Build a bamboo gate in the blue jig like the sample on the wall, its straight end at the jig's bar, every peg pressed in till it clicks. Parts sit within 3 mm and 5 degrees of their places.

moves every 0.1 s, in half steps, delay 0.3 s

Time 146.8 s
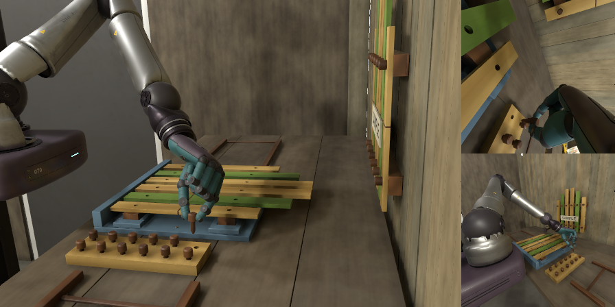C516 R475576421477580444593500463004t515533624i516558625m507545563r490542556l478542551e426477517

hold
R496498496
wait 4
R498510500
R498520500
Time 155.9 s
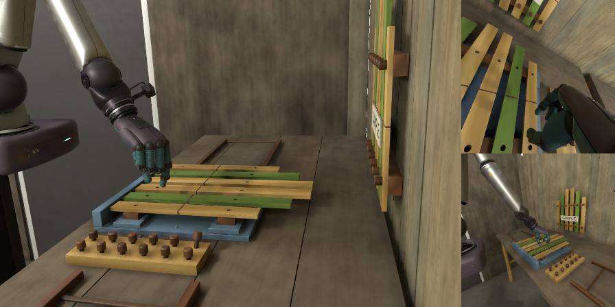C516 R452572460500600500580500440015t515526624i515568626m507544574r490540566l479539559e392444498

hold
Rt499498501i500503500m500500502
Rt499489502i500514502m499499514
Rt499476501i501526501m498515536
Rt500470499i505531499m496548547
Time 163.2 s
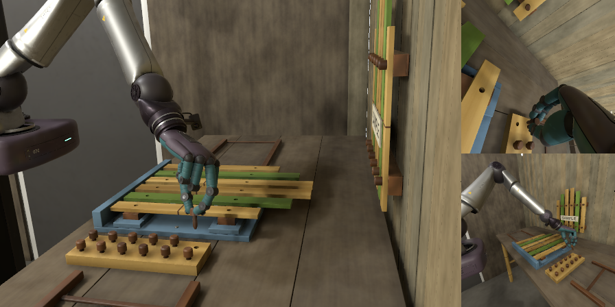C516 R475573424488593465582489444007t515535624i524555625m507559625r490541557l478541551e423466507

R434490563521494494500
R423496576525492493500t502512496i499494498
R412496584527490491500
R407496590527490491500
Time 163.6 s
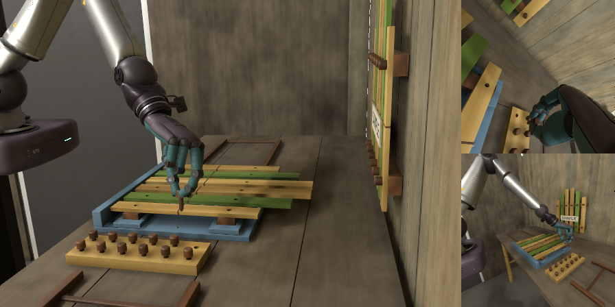C516 R470567429490595470583491445007t515535624i524555625m506559625r490543556l478542551e413456506

R411496588527492493500
R420496581525492495500
R432498567521494496500
R443500554519496496500
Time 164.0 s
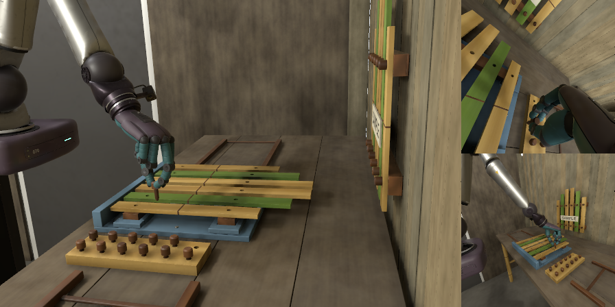C516 R454567444496599485586495448006t516536624i524555625m506559625r490543556l478542551e394445496

R459508540514496498500
R473520525
R486526515506498499500
R493524507
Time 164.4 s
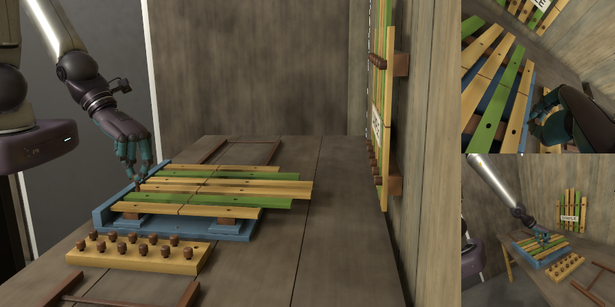C516 R443567456499600497587499451006t516536624i524555625m506559625r490543556l478542551e379441491

R498516502
hold
hold
hold
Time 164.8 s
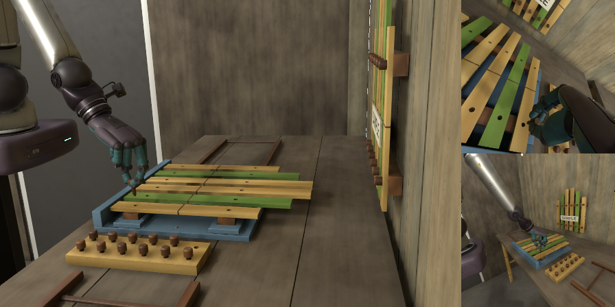C516 R441571459500600500588500452006t516536624i524555625m506559625r490543556l478542551e378441486

hold
R498502500500500502500
R498508500498500504500
R500512500
R500516498498500504500
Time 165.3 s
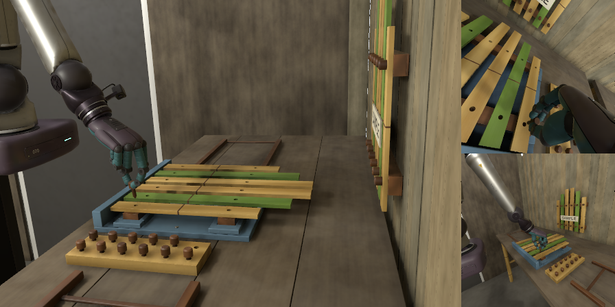C516 R441572459500600500588500452006t516536624i524555625m506559625r490543556l478542551e379442485

R498518498
R498518500
R498514500t500512496
R498512500
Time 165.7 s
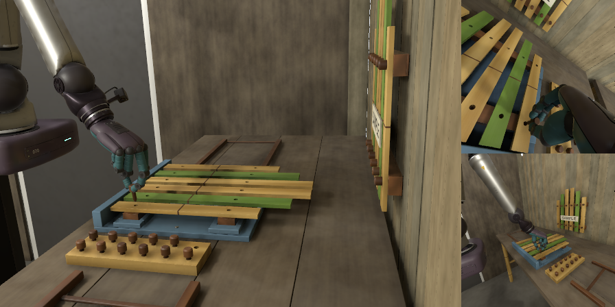C516 R441574459498600499588501452006t516536624i524555625m506559625r490543556l478542551e381442485

R498510500
R498510500
R498512500
R498514500
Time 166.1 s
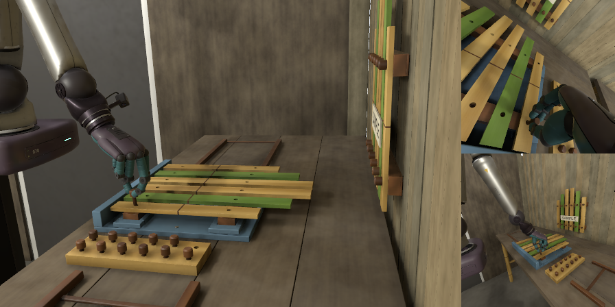C516 R441577458497600499588502452006t515536624i524555625m506559625r490543556l478542551e384444484

R498516500
R496516500
hold
R498508500
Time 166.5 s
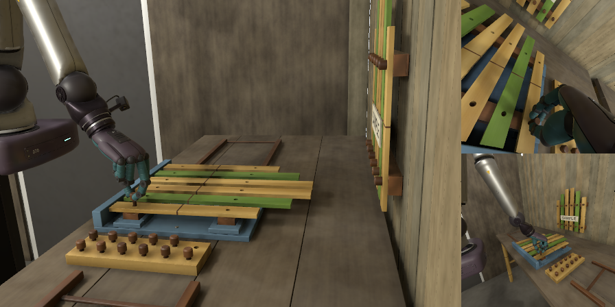C516 R441578458497600499588502452006t515536624i524554625m506559625r490543556l478542551e386444482

hold
hold
hold
Rt501509498i499496499m500494498
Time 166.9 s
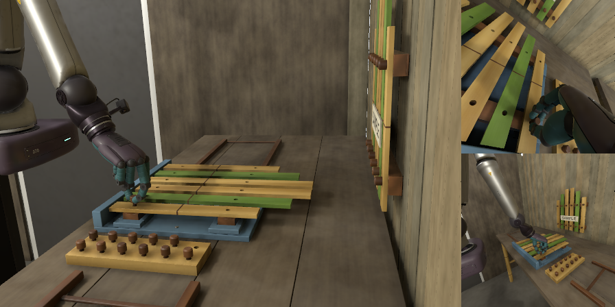C516 R441580458498600499588502452006t515536624i524554625m506559625r490543556l478542551e388445481

Rt500503499i500499499m500498499
Rt500499500i500501500m500501500
Rt500497500i500504500m500504500
Rt500495500i500505500m500505500
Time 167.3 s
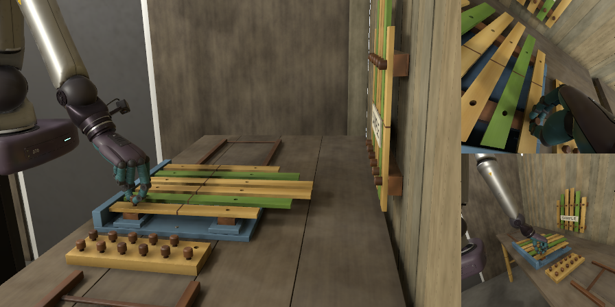C516 R441580458498600499588502452006t515535624i524554625m506559625r490543556l478542551e388445481

Rt500493500i500511500m500508500r500498504l500498504
Rt500496500i499510500m500504500r500499503l500499503
Rt500498500i499506500r500498507l501498506
R498496500r500500504
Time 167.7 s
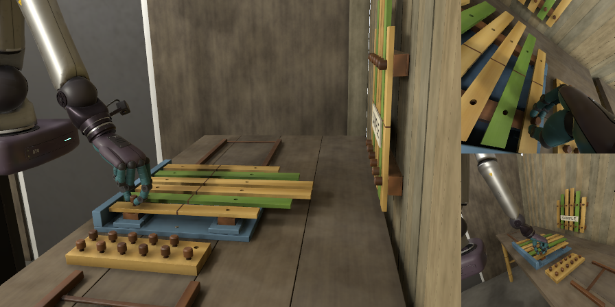C516 R441581458497600499588502452013t515532624i524558625m506562625r490543556l478542551e388446481

R498484500i500499500r500500504l500500503
R498470500r500500502l500500502
R503456490500502500500r500500502l500500502
R513452477500504500500
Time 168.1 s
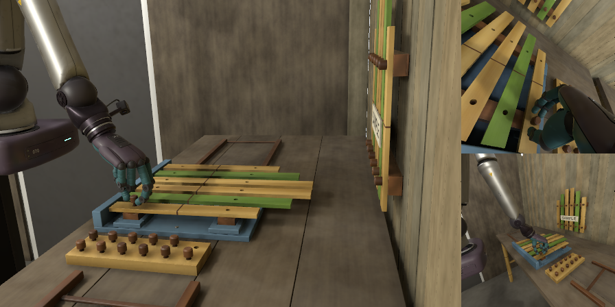C516 R441580458497600499588502452023t515528624i524566625m506566625r490541563l479539557e388446481

R525462459500506500500r500499501
R537478442500506498500r500499501
R549492421500508498500
R560498402500510498500r500500501
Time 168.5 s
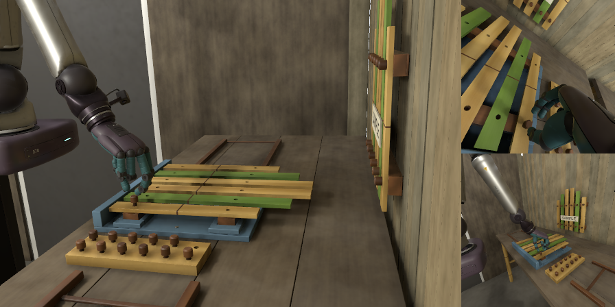C516 R442575457497600499587502451023t515528624i524566625m506566625r490541565l478539559e383443485

R569498391500512498500
R572498386500512498500
R572498384500514498500
R570500385500514498500
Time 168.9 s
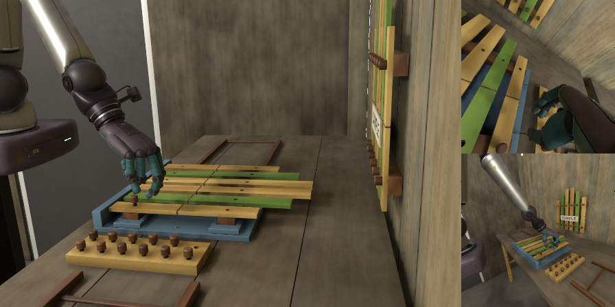C516 R449572445498600499585502447023t515528624i524566625m506566625r490540566l478539559e386445481

R564502397500512498500
R557506410498510498500
R542516430498508498500
R532530449498506498500
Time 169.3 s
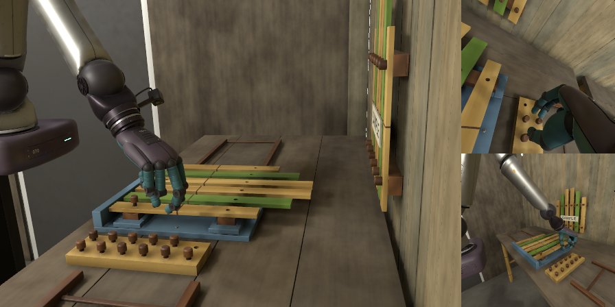C516 R463572423498600500580502440023t515528624i524566625m506566625r490540566l478540559e394451472

R520540468
R510548483
R503548492
R500546498
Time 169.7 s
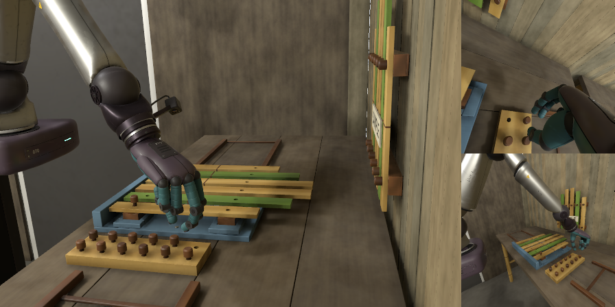C516 R470575413499600500578501437023t515528624i524566625m506566625r490540566l478540559e401458466

R500536500
R500524502
hold
hold
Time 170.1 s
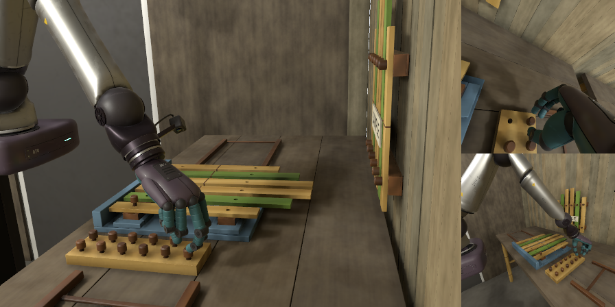C516 R472584410499600500577501437023t515528624i524566625m506566625r490540566l478540559e405463462

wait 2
Rt500505500i500496500m500496500
hold
Ri500496500m500496500
R498498500t500504500i500495500m500496500
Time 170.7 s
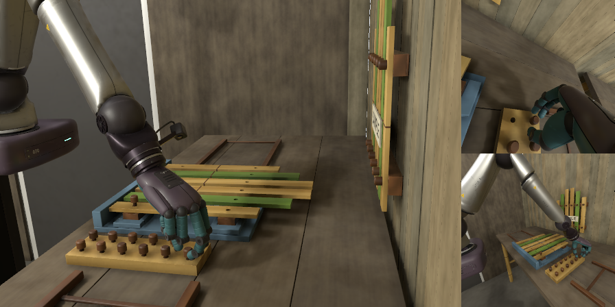C516 R472586410500600500577500437023t515528624i524566625m506566625r490540566l478540559e406465460

Rt500504500m500496500
Ri500495500m500496500
Rt500499500i500499500m500498500
Rt500505498i499498499m500499499
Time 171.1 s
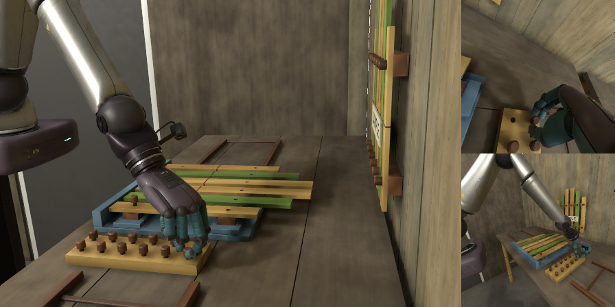C516 R472586410499600500577500437013t515533624i524561625m506562625r490540566l478540559e406465460

Rt501510497i499496498m500497498r500500497l501500498
Rt501514496i499494498m500496498
R498496502t501512496m500495498r500500497l501500497
R498490502r500500497
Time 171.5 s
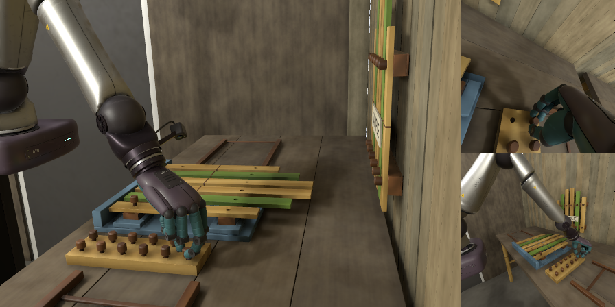C516 R472586410500600500577500437010t515533624i524558626m506559625r490540566l478540559e406465460

R498486502i498493498m500494498r500500497l500500498
R498482500t501510497r500500497l500500498
R498480500r500500497l500501498
R498476500
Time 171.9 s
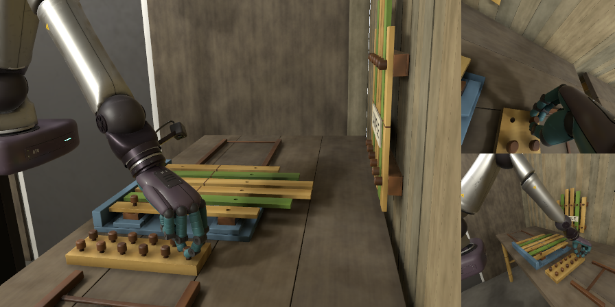C516 R472586410500600500577500437007t515537624i524559625m506560625r490540563l479540556e406465461

R498468502m500495498r500501497l500501498
R498458502
R500446502
R502436504r500501499l500501498
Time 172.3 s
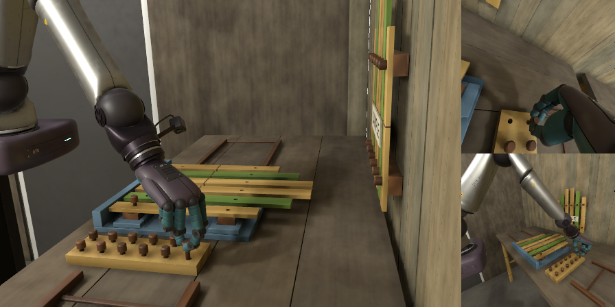C516 R472583410500600500577500437008t515536624i523558626m506559625r490540559l479540554e405463462

R506436517500498500500
R512446534500494500500
R522462553500488500500r499501499
R530478568500484500500
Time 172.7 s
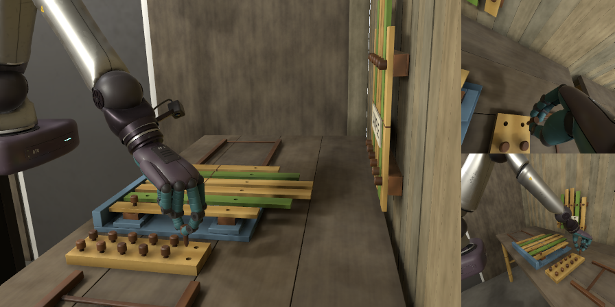C516 R472575410500600500577500437008t515536624i523558626m506559625r490541557l478541552e402459465

R538490585500480500500
R545496600500478500500
R548498606502478500500
R544498602502478500500
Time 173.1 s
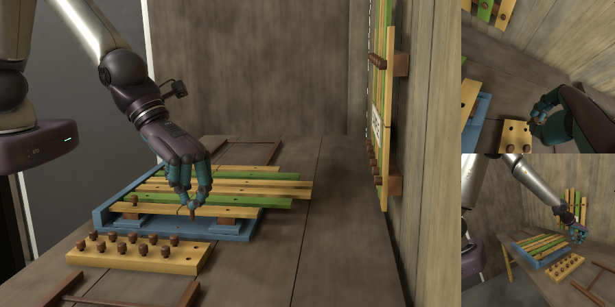C516 R475568416500600500580500440008t515536624i523558626m506559625r490542556l478542551e400455471

R540500589500480498500
R532502572500484498500
R524508553500488500500
R514520534
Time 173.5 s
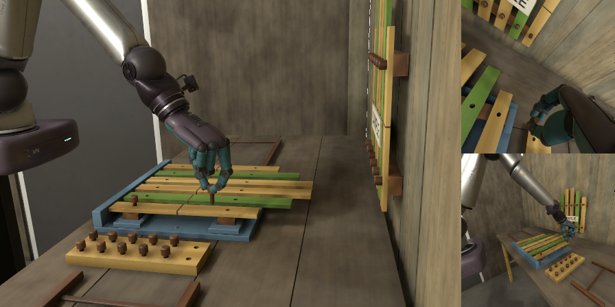C516 R483567435499600500587501452008t515536624i523558626m506559625r490542556l478542551e403454477

R508524519500496500500
R501522508
R500514504
R498508500
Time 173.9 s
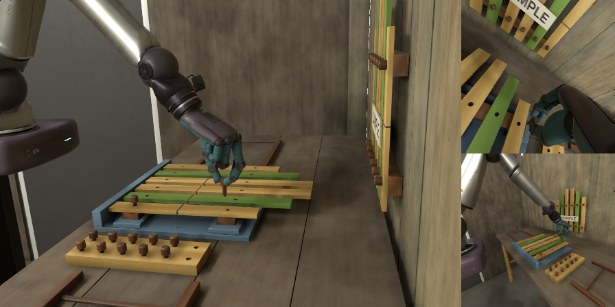C516 R488568445500600500591500459008t515536624i523558626m506559625r490542556l478542551e405454480

R498502500
hold
hold
R500508498
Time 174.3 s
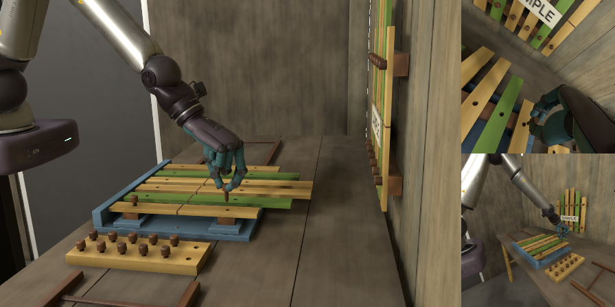C516 R489572446500600500591500459008t515536624i523558626m506559625r490542556l478542551e407456480

R502518498
R502522498
R500522498
R500518500
R498518500
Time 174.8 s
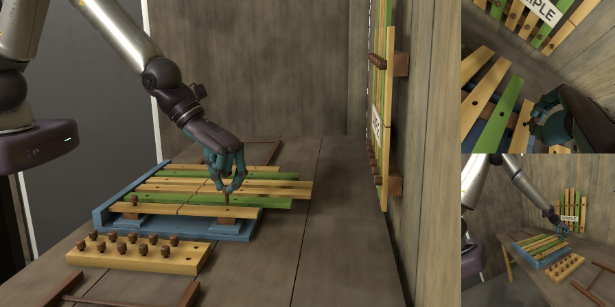C516 R489573446500600500591500459008t515536624i523558626m506559625r490542556l478542551e408457479

R498518500
R498520500
R498518500
R498518500
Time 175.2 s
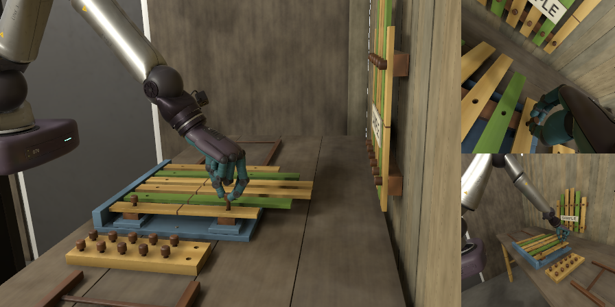C516 R489577446500600500591500459008t515536624i523558626m506559625r490542556l478542551e410458478

hold
hold
hold
Rt501505499i500497499m500498499
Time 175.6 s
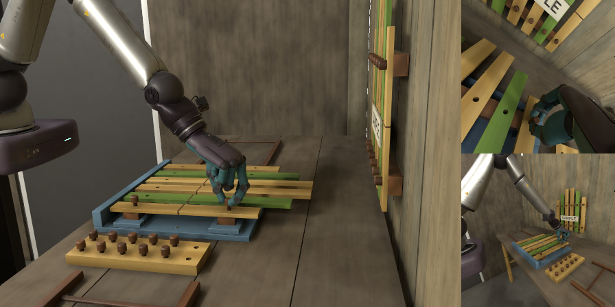C516 R489579446500600500591500459007t515536624i523558625m506559625r490542556l478542551e411460477

Rt500501500i500500501m500499500
Rt500498500i500502500m500502500
Rt500496500i500504500m500505500
Rt500494500i500508499m500507500r500499502l500499501
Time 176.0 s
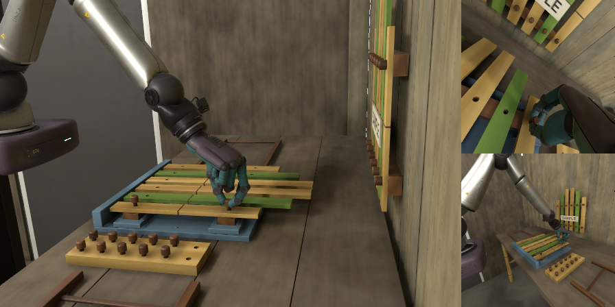C516 R490580446500600500591500459008t515535624i524558625m506559625r490542556l478542551e411460477

Rt500494500m500507500r501497503l501497503
Rt500496500i500504500m500503501r500498506l500499504
Rr500499504l500499503
R498490500r500500503l500500506
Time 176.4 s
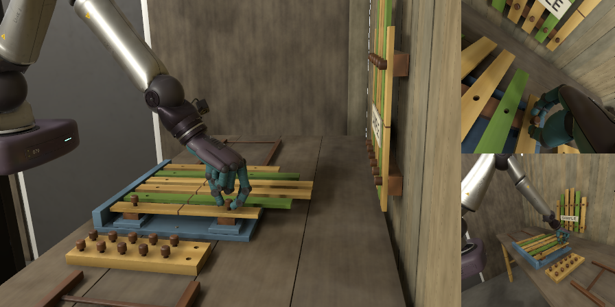C516 R489581446500600500591500459016t515531624i524562626m506563625r490542556l478542551e412461477

R498478500r500500502
R493462495r500500502
R483452488500504500500r500500502
R471456474500508500500r500500502
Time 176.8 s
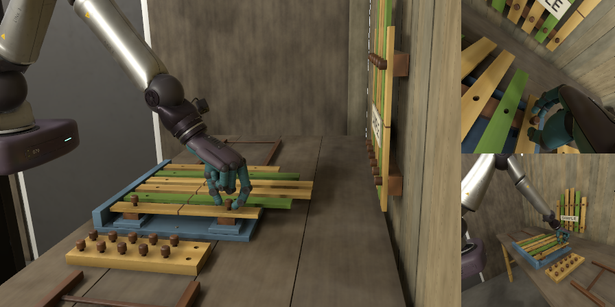C516 R489580446500600500591500459024t515528624i524566626m506566626r490540562l478540556e411460477

R456472461500512500500r500500502
R438486444500516500500r500500502
R424494429500520500500
R416500422500522500500
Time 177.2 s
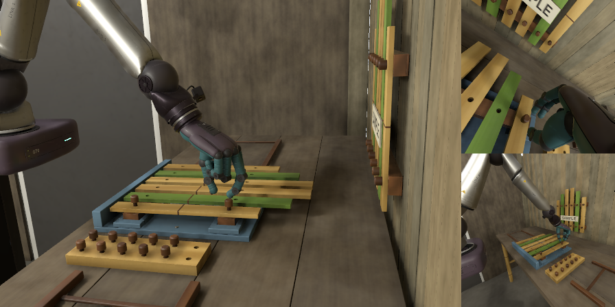C516 R487573443500600500590500457024t515527624i524566626m506566626r490540564l478540559e407457478

R418504424500522500500
R429512437500518500500
R445524451500514500500
R462536467500510500500
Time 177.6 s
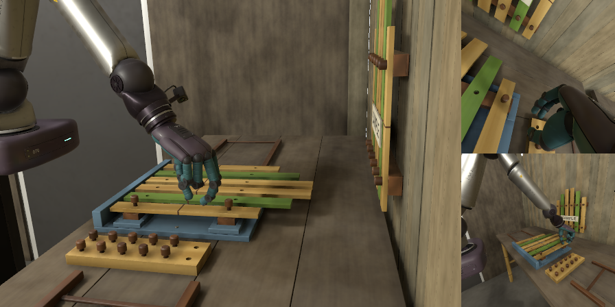C516 R474572431500600500585500447024t515527624i524566626m506566626r490540566l478540559e401454475

R478546481
R489550491500504500500
R492550497
R496540500
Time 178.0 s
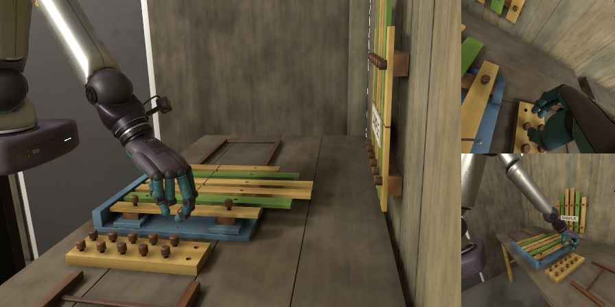C516 R466577423500600500580500440024t515527624i524566626m506566626r490540566l478540559e398454470

R498528500
R498516500
hold
hold
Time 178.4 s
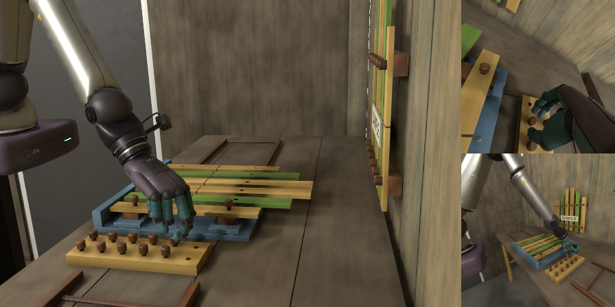C516 R465584423500600500579500439024t515527624i524566626m506566626r490540566l478540559e401459465

hold
R500500502t500505500i500494500m500494500
hold
R498500502i500494500m500494500
Rt500504500i500494500m500494500
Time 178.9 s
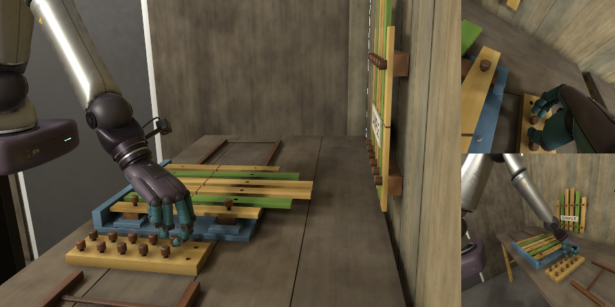C516 R465586422500600500579500439023t515528624i524566626m506566626r490540566l478540559e402460464

Rt500504500i500494500m500494500
Rt500504500i500494499m500494499
Rt500503499i499497499m500498499
Rt501509497i499496498m500497498r500501498l501500498
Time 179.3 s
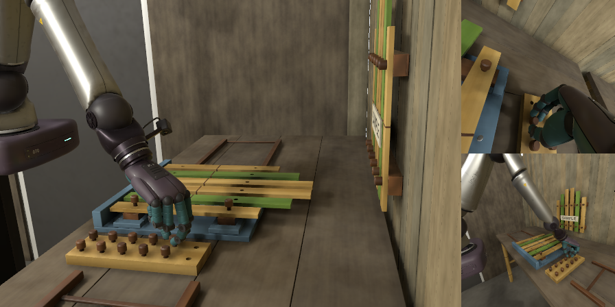C516 R465586423500600500579500439011t515533624i524559626m506558626r490540566l478540559e402460464

Rt501514495i498494497m500496497r500500497
Rm500495497l501500497
Rt501513496i498492497m500493497r500500497
R498492500r500500497l501500498
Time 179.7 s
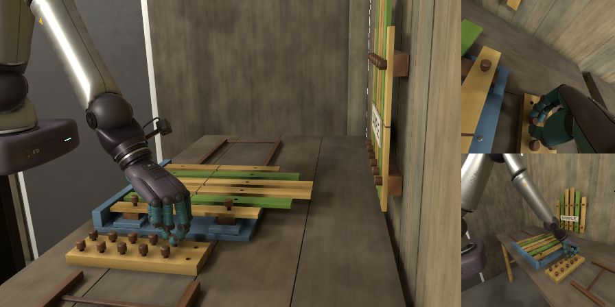C516 R465586423500600500579500439008t515534624i524558626m506557626r490540565l479540558e402460464

R498486500r500500497l500500498
R498482500
R498480502r500500497l500500498
R500478502
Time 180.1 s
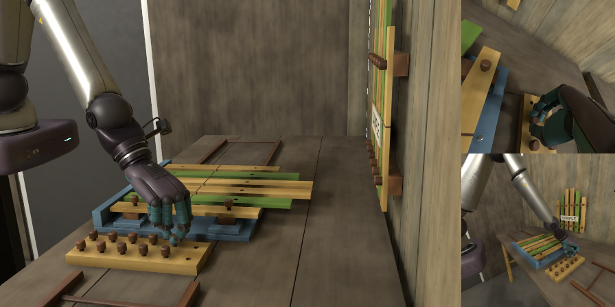C516 R465586423500600500579500439007t515535624i524558625m507557626r490540561l479540556e402460464

R500472502t502512496r500501497l500501498
R498462500
R498450500
R496440504r499501499l500501499
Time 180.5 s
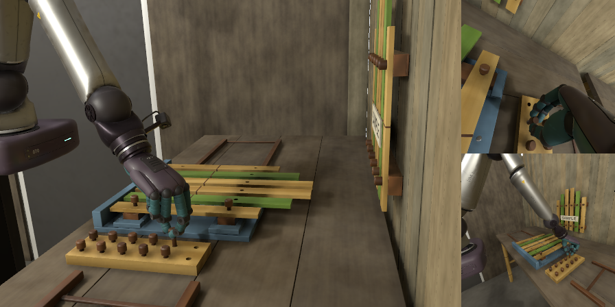C516 R465583423500600500579500439007t515535624i524558625m507557626r490540559l479540553e401458466

R495434511500498500500
R487442529500494500500
R481454546500492500500r500502499
R472472565500488500500
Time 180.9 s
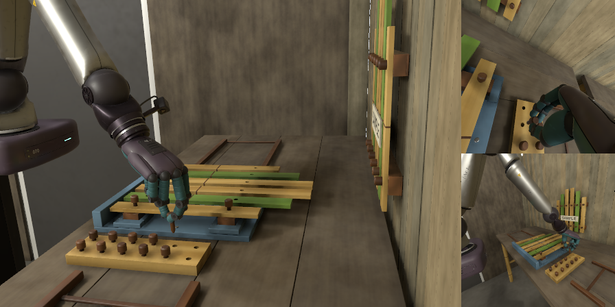C516 R465574423500600500579500439007t515535624i524558625m507556626r490541557l478541552e398454470

R464486582500486500500
R456496602500482500500
R450498617500478500500
R447500625502478500500
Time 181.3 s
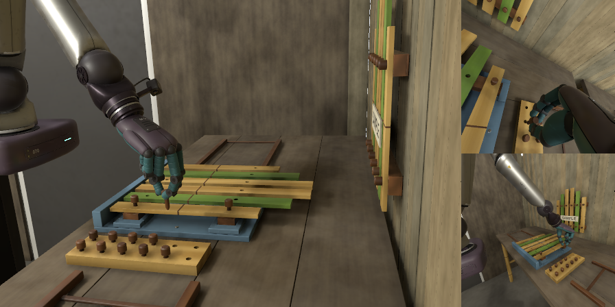C516 R461567431500600500582500443007t515535624i524558625m507556626r490543556l478542551e391448476

R445500626502478500500
R448500619502480500500
R453500605500480500500
R462500586500484500500
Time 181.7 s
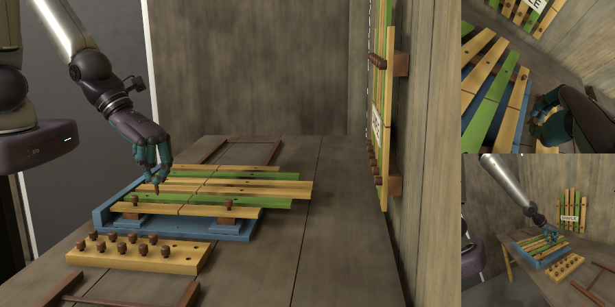C516 R455567448500600500588500452007t515535624i524558625m507556626r490543556l478542551e383444482

R470504567500488500500
R481514546502492500500
R489524529
R494526515
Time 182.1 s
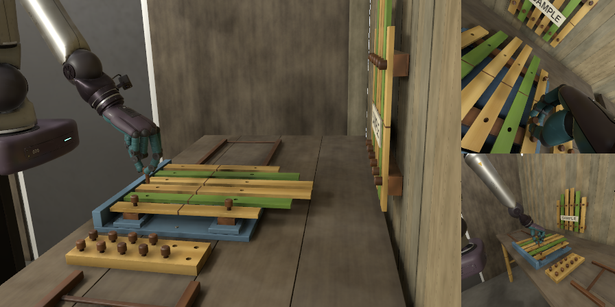C516 R447567466500600500593499462007t515535624i524558625m507556626r490543556l478542551e376440489

R497520506
R498512502
hold
hold
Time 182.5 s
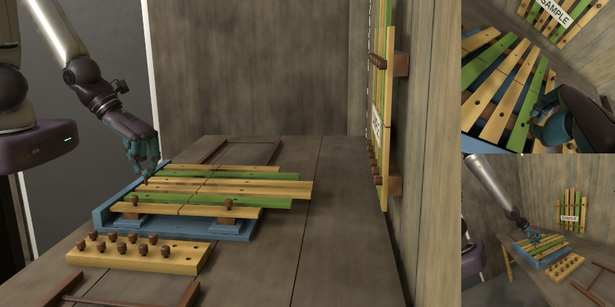C516 R444571472500600500594500465007t515535624i524558625m507556626r490543556l478542551e378441489

hold
R498502498500500502500
R498506498502500502500
R500510498502500504500
R500512496503500506500
